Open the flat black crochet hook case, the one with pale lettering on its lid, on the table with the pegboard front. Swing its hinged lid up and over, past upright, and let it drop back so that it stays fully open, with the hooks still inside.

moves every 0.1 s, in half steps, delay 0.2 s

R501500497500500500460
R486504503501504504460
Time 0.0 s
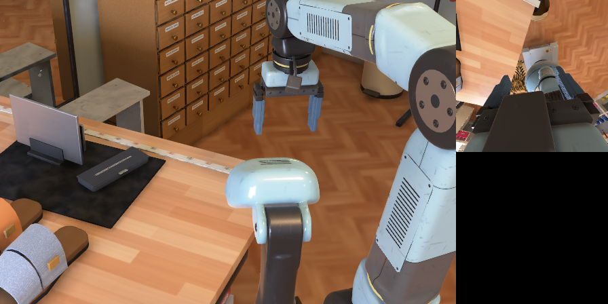C534 R531665517500600499599500516094e572587410

R466512512503508507460
R438524523503516514460
R417536534505522517460
R402542541506526521463
R399544543507528523500
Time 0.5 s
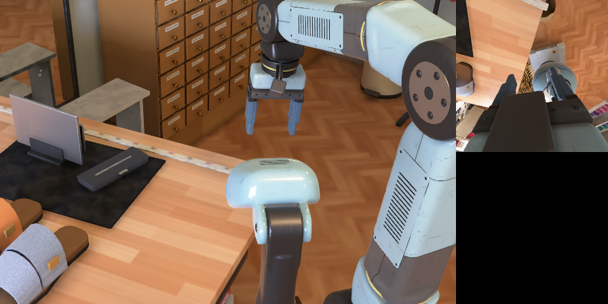C534 R519671522492600502600508506062e570586417

R399544543508528525500
R399544543510526524500
R399544545510526524500
R399546545507528523500
R402546546508528525500
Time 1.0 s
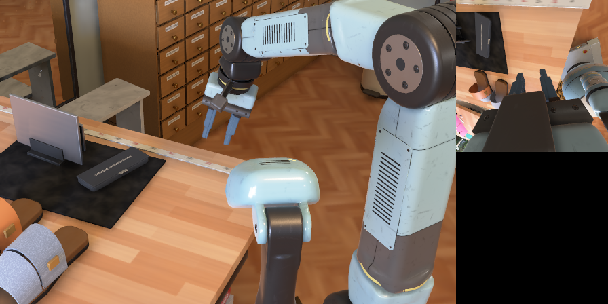C534 R493683533474596512595528483034e564585434

R402546546508528525500
R404548545508528525500
R404552545509528522500
R408554544509528522500
R410556545508526525500
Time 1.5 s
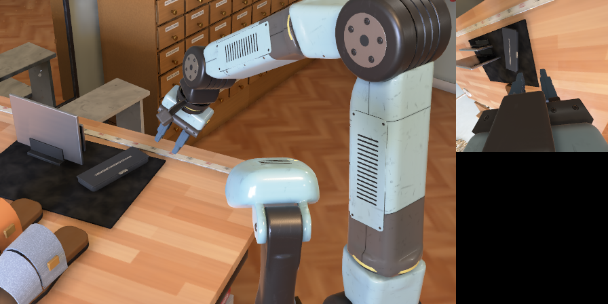C534 R470695544461589524581546464034e557586449

R420554541509524522500
R435550537507522519500
R452542526506518515500
R471534520504514511500
R482520509
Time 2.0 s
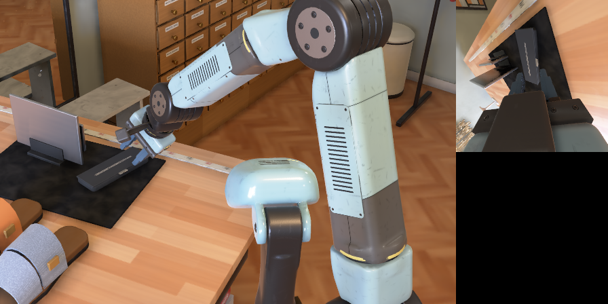C534 R450709555453579539563561451034e542591466

R492508501503502503500
hold
hold
hold
hold
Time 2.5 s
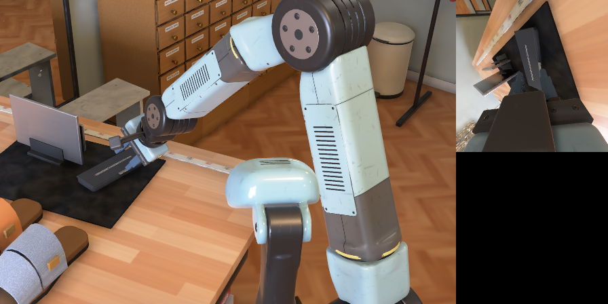C534 R447713557451576542557565450034e537593470

hold
R496496495
hold
R498496494
hold
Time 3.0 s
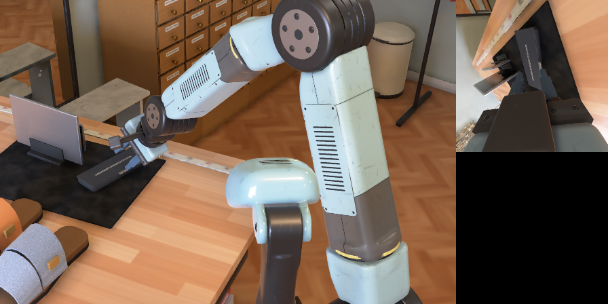C534 R447713557451576543558565450034e537593470

hold
hold
hold
hold
hold
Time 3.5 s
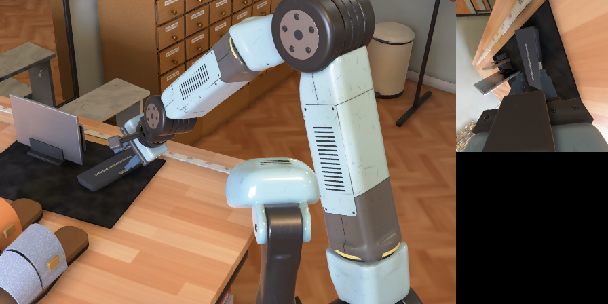C534 R447713557451576543558565450034e537593470

R497512499500500500494
R496526500
R494538502
R494540502499500498494
R491534506
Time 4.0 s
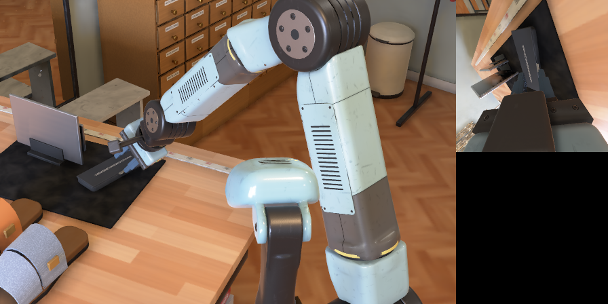C534 R446716557451576542557565450028e536594472

R489524504500500500494
R491514504
R493510503
R494504500
R496502501
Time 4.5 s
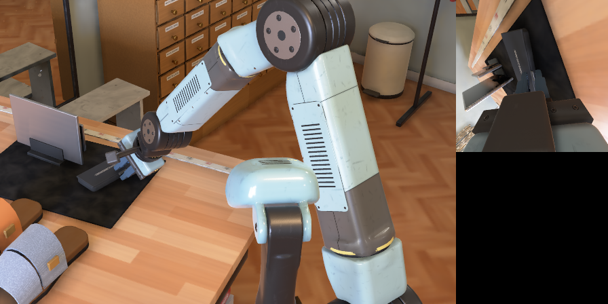C534 R444724559452577542558564449016e532597478

R497500499
hold
R499498496500500500494
hold
hold
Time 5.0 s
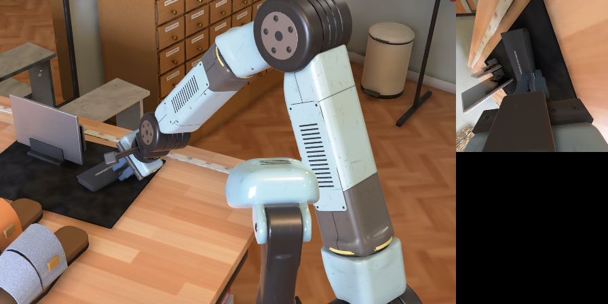C534 R444725560452577542558564449016e531598479

R500500496500500500495
hold
R499500496499500498496
hold
hold
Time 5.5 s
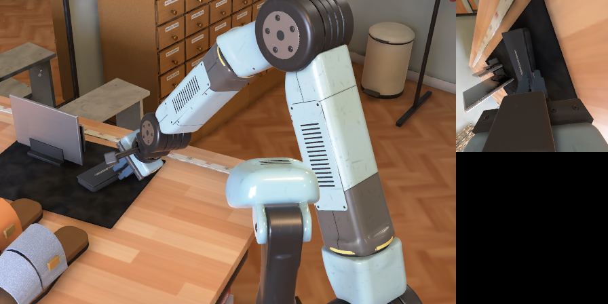C534 R444724560451576543557565450012e532598480

R501502497
hold
hold
R501496497
R500490496
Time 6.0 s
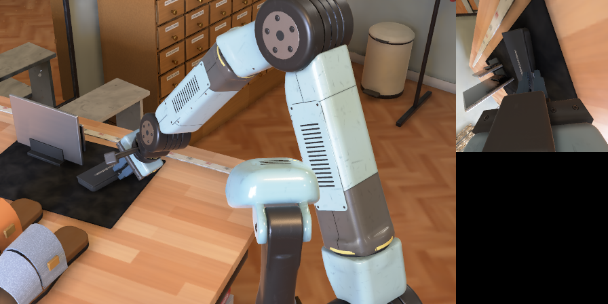C534 R444724560451576543557565450011e532598479

R500486496
R500486496499500498497
R499482498499500498497
R498478501499500498497
R494476502499500498497
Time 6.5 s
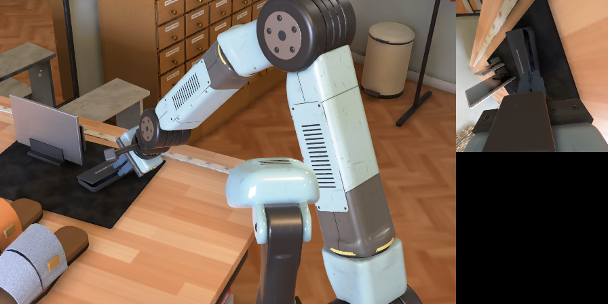C534 R444721560451576542557565450009e532597478

R493478503
hold
R497496499
R499498498500500500497
hold
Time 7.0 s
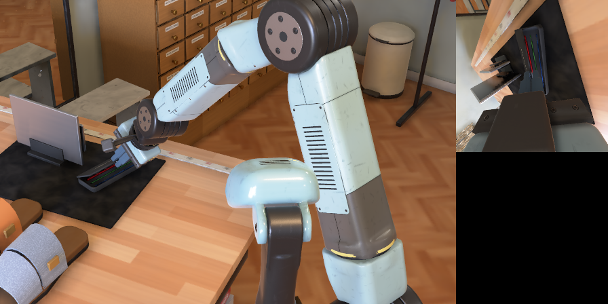C534 R443717560452577542557564449005e532596475

hold
R501502497499500498504
R497498499499500498511
R494492502
R488482507
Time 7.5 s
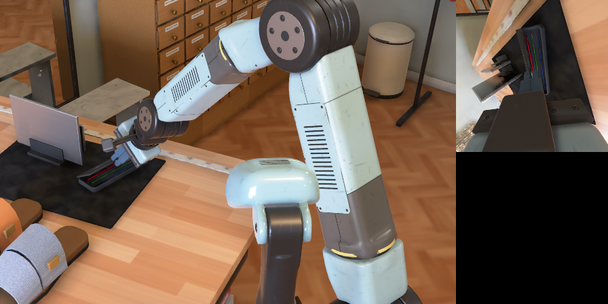C534 R442717561451576543557565450010e533596475

R487476510499500498500
R481474512
R480474515
R477478518
R475482519
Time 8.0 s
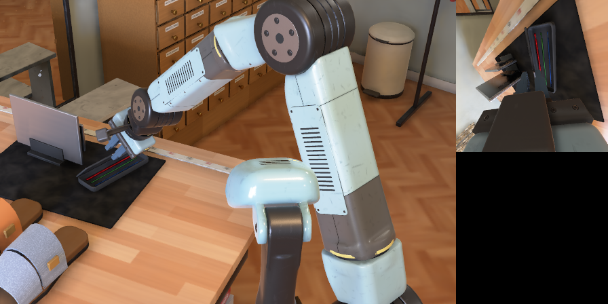C534 R439712564452577542558564449015e531596474

R475486519
R475490519
R475496519
R476500516
R481502512
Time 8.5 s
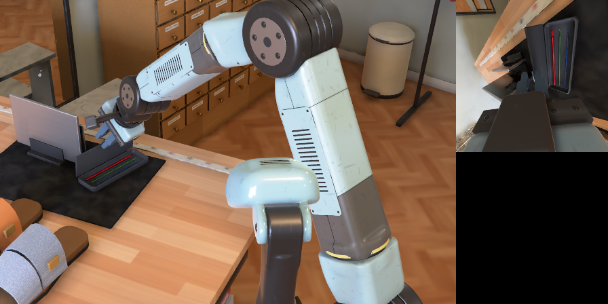C534 R432709570452577542558564449015e526599476

R486504508
R490504506
R491506506
R493504503
R496502500
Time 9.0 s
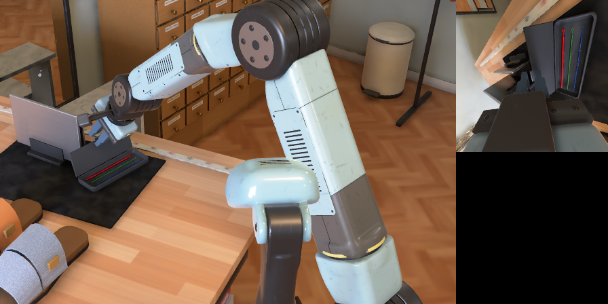C534 R429710573452577542558564449015e522601478

hold
R499498498
hold
hold
hold
hold
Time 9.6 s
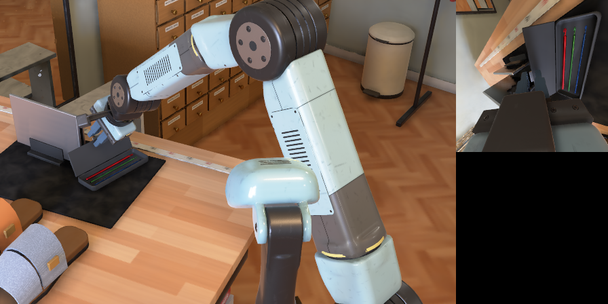C534 R428711573452577542558564449015e522601479

hold
R501498497
hold
hold
hold
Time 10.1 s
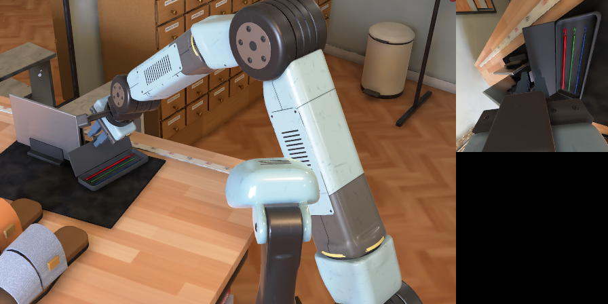C534 R428711573452577542558564449015e522601479

R505488491500500500505
R513474484500500500540
R523456476500500500540
R527446472500500500540
R534428467500500500540
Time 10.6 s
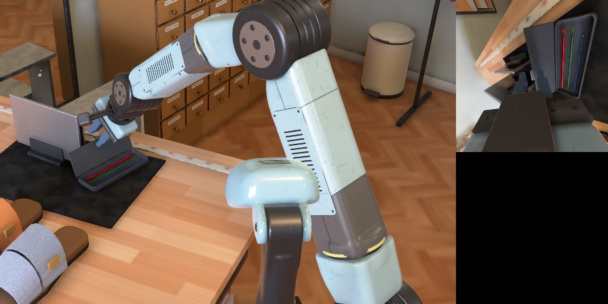C534 R430708572452577542557564449028e524600477

R537422464500500500540
R533418465500500500539
R527426472
R520438479
R511452485
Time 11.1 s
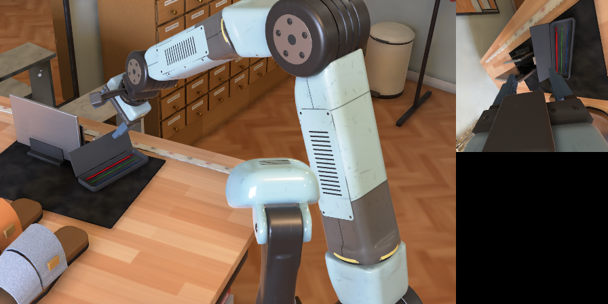C534 R439691565451576542557564449073e536592464

R504474490
hold
R499498498
hold
hold
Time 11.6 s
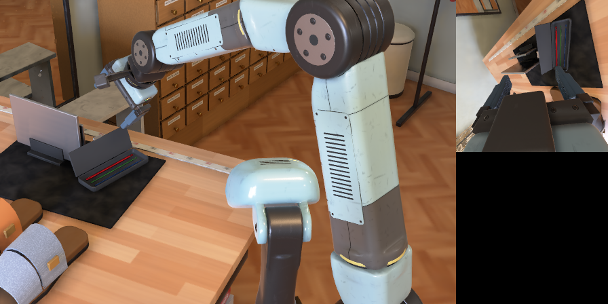C534 R442681562451577542557564449094e541589459

hold
hold
hold
hold
hold
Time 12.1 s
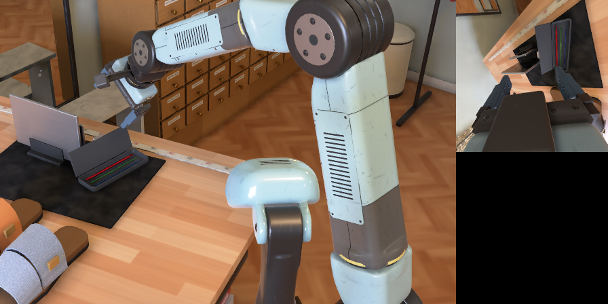C534 R442681562451577542557564449094e541590459

hold
hold
hold
hold
hold
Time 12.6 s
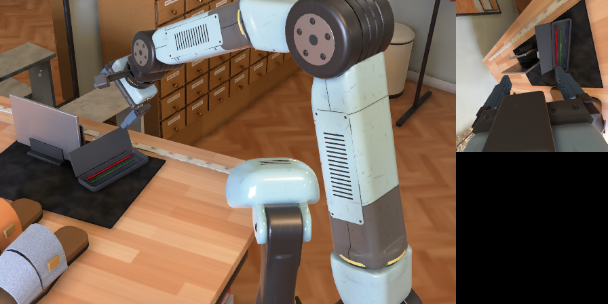C534 R442681562451577542557564449094e541590459

hold
hold
hold
hold
hold
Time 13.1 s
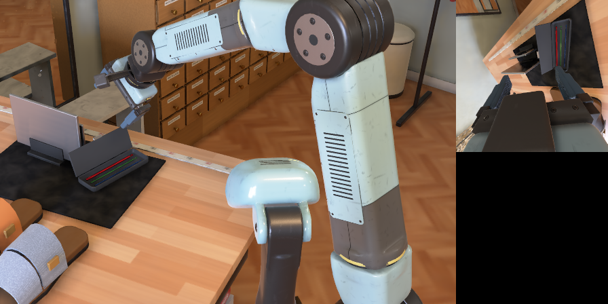C534 R442681562451577542557564449094e541590459

done
